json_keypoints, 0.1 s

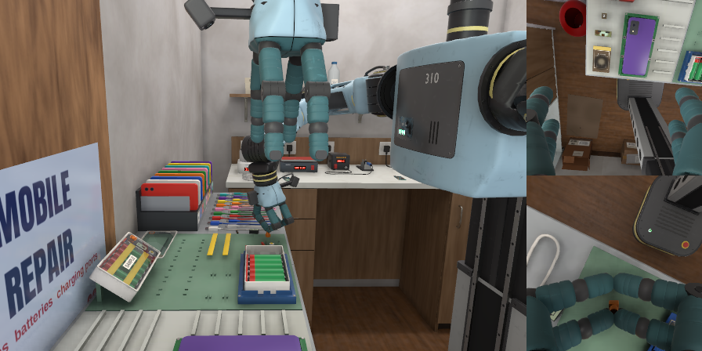R 323 -286 20, -20 -8 -98, -37 93 0, 0, tips 18 -7 109, 19 6 108, -19 7 109, -19 -8 109. L 402 250 314, 0 0 -100, 0 -100 0, 112, tips 19 66 131, 19 -66 131, -19 -66 131, -19 66 131. Base. Camera 467 617 351, -12 -97 -20, -99 12 1
{"right": {"points": [346.9, -276.4, 137.6, 327.1, -295.0, 20.3, 319.7, -276.4, 20.3], "thumb": [18.5, -7.5, 108.5], "index": [18.6, 6.4, 108.4], "middle": [-18.6, 6.8, 109.1], "ring": [-18.6, -7.9, 109.1]}, "left": {"points": [402.6, 249.5, 434.4, 402.4, 183.7, 314.3, 402.4, 315.4, 314.5], "thumb": [18.6, 66.1, 131.0], "index": [18.6, -66.1, 131.0], "middle": [-18.6, -66.1, 131.0], "ring": [-18.6, 66.1, 131.0]}, "base": [0.0, 0.0, 0.000]}

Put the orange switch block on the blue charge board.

{"right": {"points": [348.7, -271.7, 151.2, 332.1, -293.3, 33.9, 321.8, -276.1, 33.9], "thumb": [18.5, -6.6, 108.4], "index": [18.6, 5.4, 107.4], "middle": [-18.6, 4.8, 107.9], "ring": [-18.6, -5.9, 107.9]}, "left": {"points": [402.4, 249.6, 434.4, 402.3, 183.8, 314.4, 402.3, 315.5, 314.4]}}
